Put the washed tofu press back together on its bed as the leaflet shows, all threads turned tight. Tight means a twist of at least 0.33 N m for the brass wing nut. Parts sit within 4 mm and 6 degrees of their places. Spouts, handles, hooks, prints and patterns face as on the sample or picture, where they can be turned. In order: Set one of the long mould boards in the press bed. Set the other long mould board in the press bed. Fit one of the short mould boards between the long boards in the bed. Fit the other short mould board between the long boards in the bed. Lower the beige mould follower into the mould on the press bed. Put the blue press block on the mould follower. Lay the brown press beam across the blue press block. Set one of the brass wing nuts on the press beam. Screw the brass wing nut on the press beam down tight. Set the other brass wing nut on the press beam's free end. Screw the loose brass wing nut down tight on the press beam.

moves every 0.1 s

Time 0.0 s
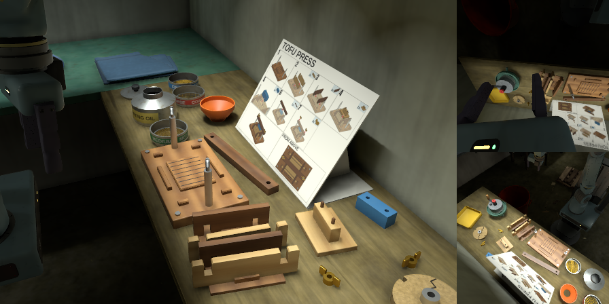C533 R439572362498599485441511580072e375519418

R500500500500500500460
R500500500500506499460
R500500500500517497460
R500500500499529495464
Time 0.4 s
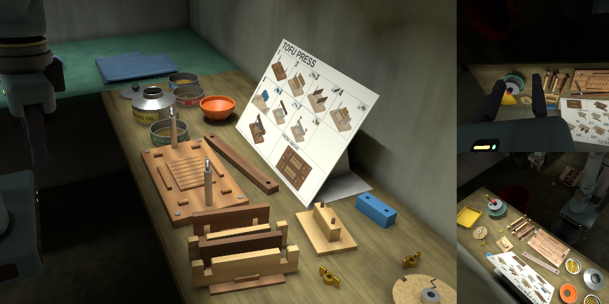C533 R439572362498599485457513589039e375519418

R500500500499540494500
R500500500499546493500
R500500500499548492500
R500500500499550492500
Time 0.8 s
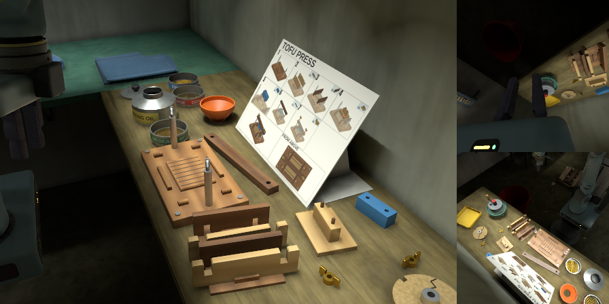C533 R439572362498599485516515597024e375519418

R500500500499549492500
R501500500499548492500
R500500500499548493500
R500500500499549493500
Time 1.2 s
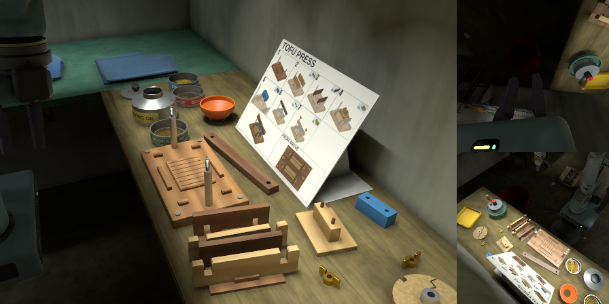C533 R439572362498599485585510552024e375519418

R500500500499549492500
R500500500499549492500
R500500500499549492500
R500500500499544493500
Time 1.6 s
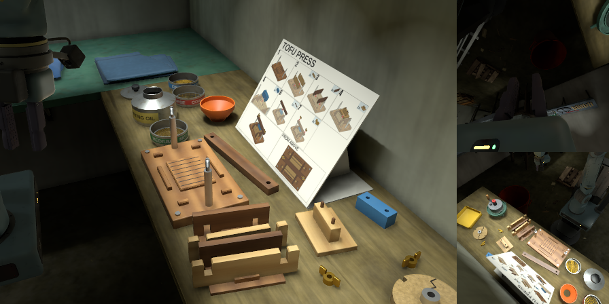C533 R440572362498599485598499481024e375519418

R500500500499536494500
R508505503502525495500
R519512509505516493500
R529519513507512491500
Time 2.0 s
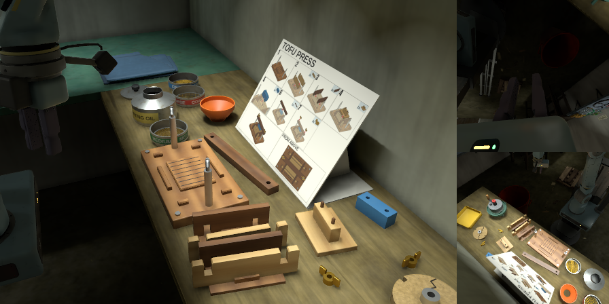C533 R445575364503599489585492448024e378520418

R533522516509511490500
R535524516509512490500
R535524516509512489500
R536524517509512489500
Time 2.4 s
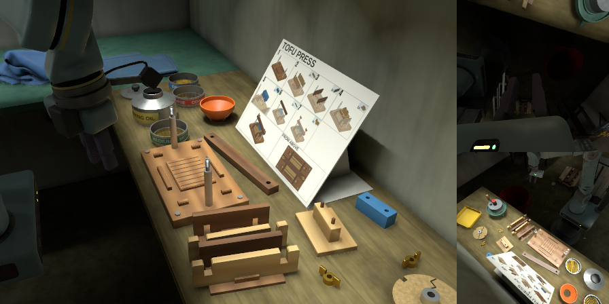C533 R461585371517598501572488432024e386522418

R536525516510512489500
R536526516510512489500
R535527515509512489500
R536529516509512489500
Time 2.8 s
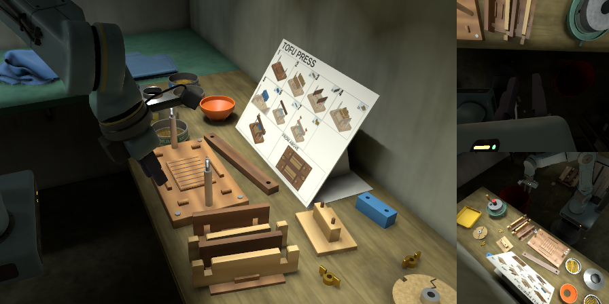C533 R476597377534594509556488418024e395524419

R537530516509512488500
R535531516509512489500
R534533516509511489500
R535537515509511489500
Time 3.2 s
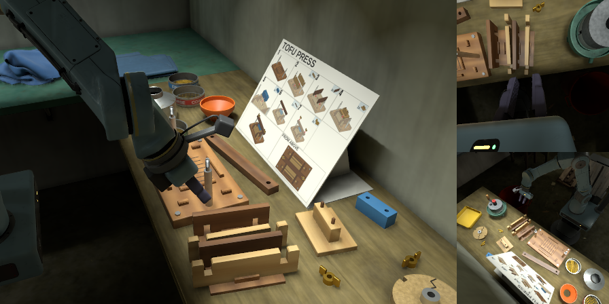C533 R492611384551585514538492408024e406529419

R535540514509512489500
R531541513508511490500
R527544512507509491500
R520545508505507493500e525520481
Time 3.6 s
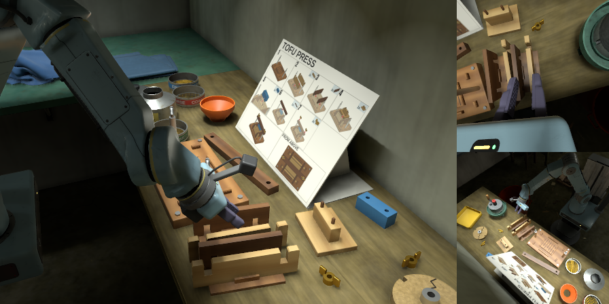C533 R506629389564576514522499403024e419537415

R514546506503505495500e525521481
R508539503502502497500e523520490
R503530503e518516496
R500518500
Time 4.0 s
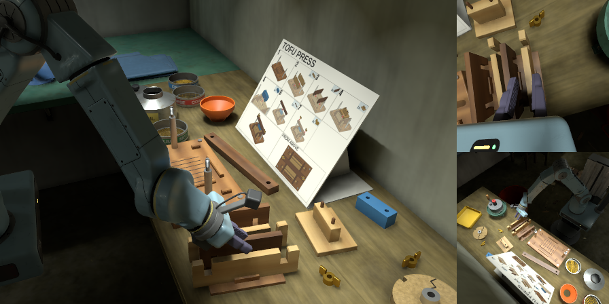C533 R509645390567573513519500402024e428545410

hold
R500501500
hold
hold
R500500500
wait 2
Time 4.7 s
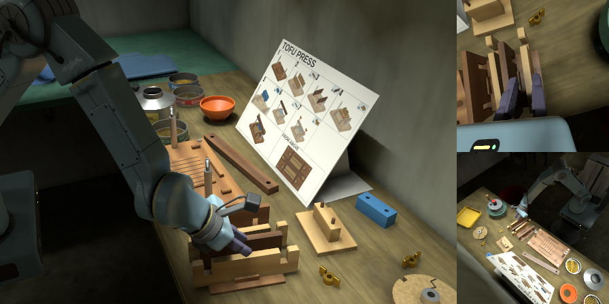C533 R508645390567573513519500402024e429546410

R504507502
R507513503500501499500
R506518504
R503518503
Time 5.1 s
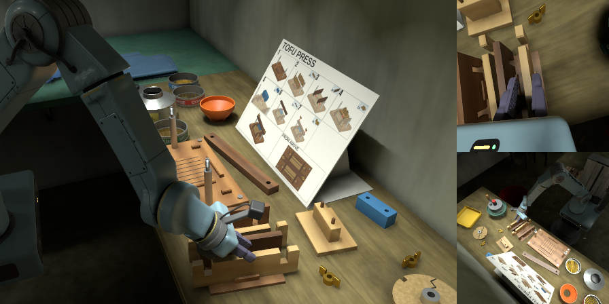C533 R511651391568573513518500402024e433549410

R501516502
R500513502
R499509502
R500505502
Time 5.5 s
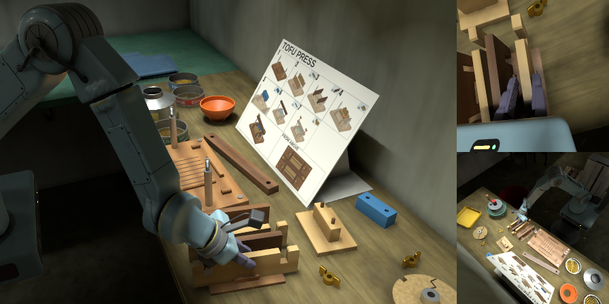C533 R511656392568572513519500402024e437553411

hold
hold
R500500500500500500476
hold
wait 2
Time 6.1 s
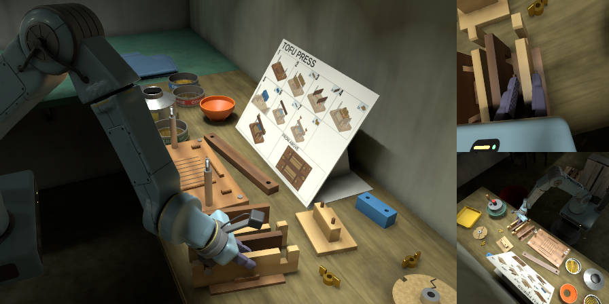C533 R511657392568572513519500402019e437553411

hold
hold
hold
hold
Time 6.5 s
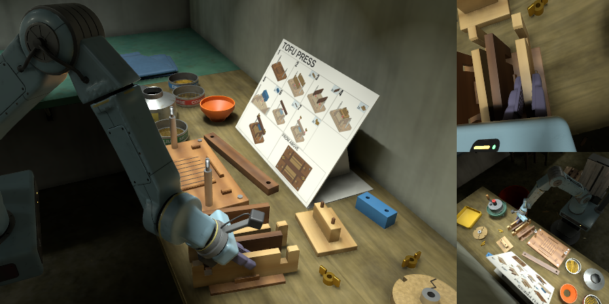C533 R511657392568572513519500402013e437553411

hold
hold
R500489500
R500477501500499500500
R499463504500498500500
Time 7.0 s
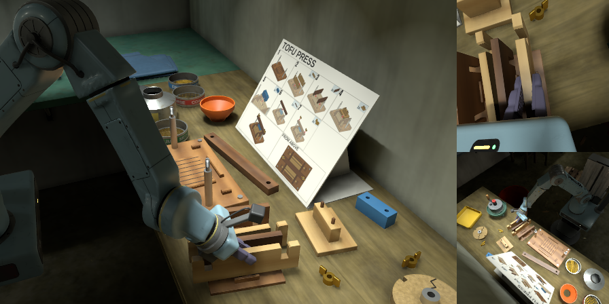C533 R511652393568572513519500402013e434550411

R498454507500496500500
R497449514500492500500
R496449521500488500500
R494456529500485500500
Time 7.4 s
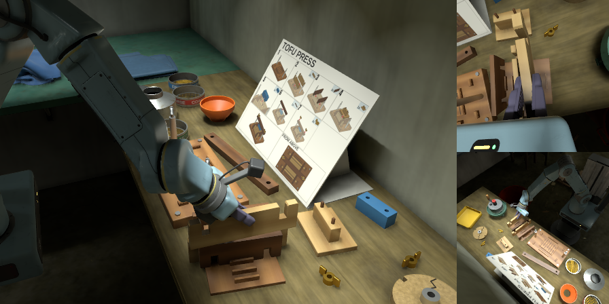C533 R510631399566572521530500405013e421539413

R493464534500482500500
R492471536500481500500
R492478535500480500500
R492485535500480500500
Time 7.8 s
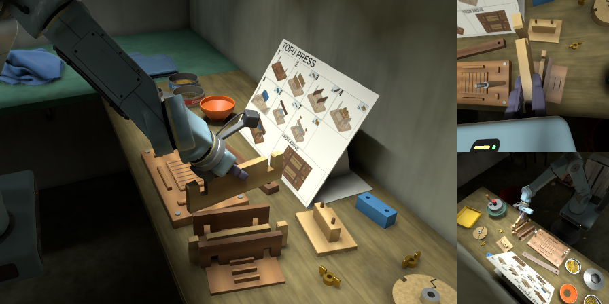C533 R506618414557573538555500417013e414534416

R492489536500480500500
R492492536500481500500
R492494535500481500500
R491495535500480500500
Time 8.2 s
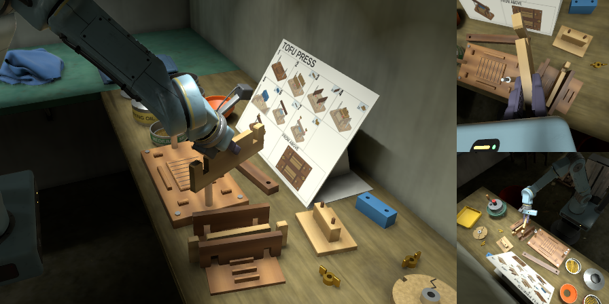C533 R503614429544573553577499437013e414533418

R491497535500481500500
R491499535501481501500
R491500534501481501500
R491501533500481500500
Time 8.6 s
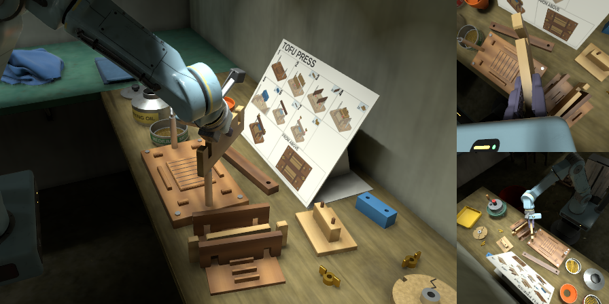C533 R499613445526573563592500462013e416535420

R491501533500481499500
R491503533500481500500
R491504533500481500500
R491505534500481500500
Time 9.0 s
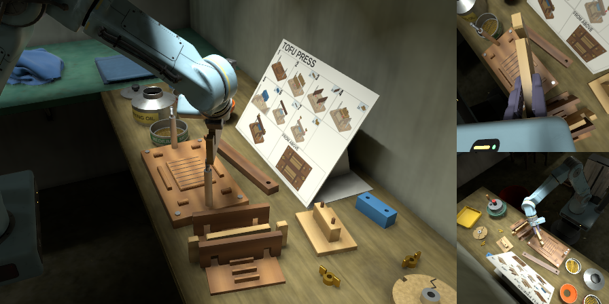C533 R495614460507573568600499491013e421538423

R491506532500482500500
R491508532500482501500
R491512533501481500500
R491520532500481500500
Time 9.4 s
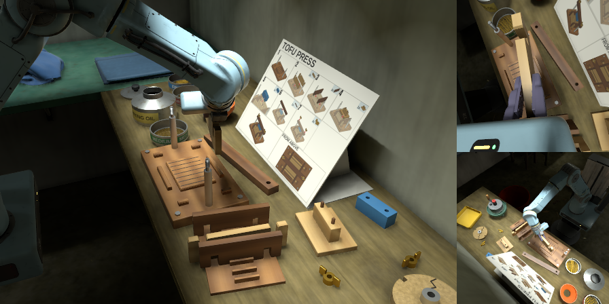C533 R491618474487573567598500519013e427543428

R491528530500482500500
R494535520500488500500
R498539509500495500500e519520502
R499540502
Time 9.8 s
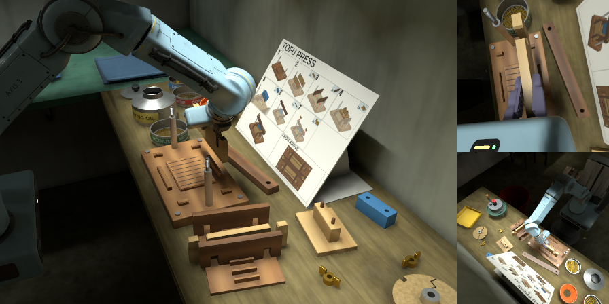C533 R489633484475573563593500537013e436552432

R500538500
R500530500500500500500
R500521500
R500510500
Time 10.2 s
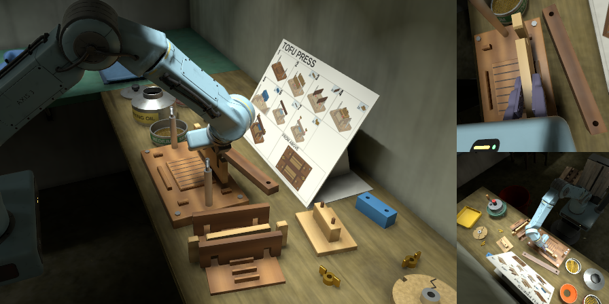C533 R489647484474573564593500538013e442559432

R500503499
R500500499
hold
hold
R500502500
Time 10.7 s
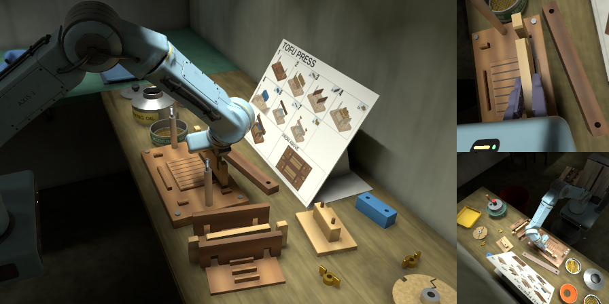C533 R489648484475573563593500537013e442559432

R499505500
R499506500
R500506499
R501506499
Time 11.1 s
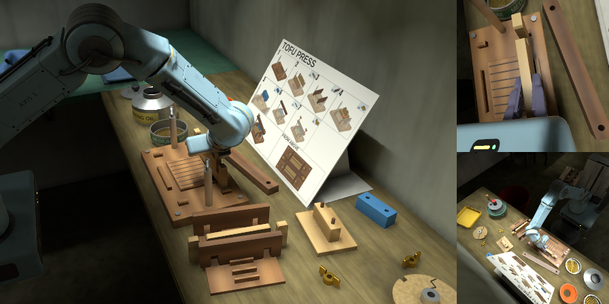C533 R489650484475573563593500537013e443560432

R500505500
R500503500
hold
hold
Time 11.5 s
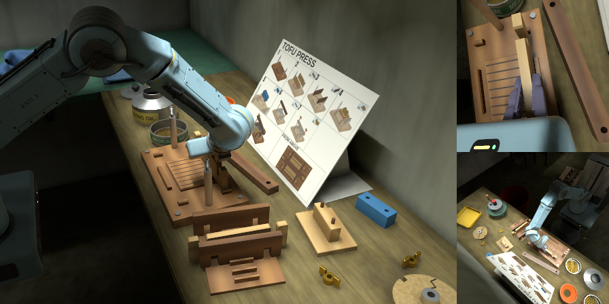C533 R489652484475573563593500537013e444561432

hold
R500499500499500501511
R501498501
R502492501500500500500
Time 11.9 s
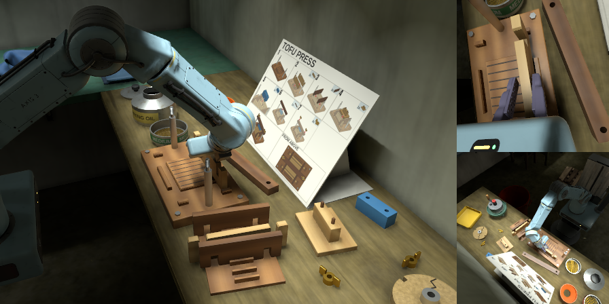C533 R489651484474573563593501537024e444561432

R502485500
R500472497500502500500
R499461492500505500500
R498457483500510500500
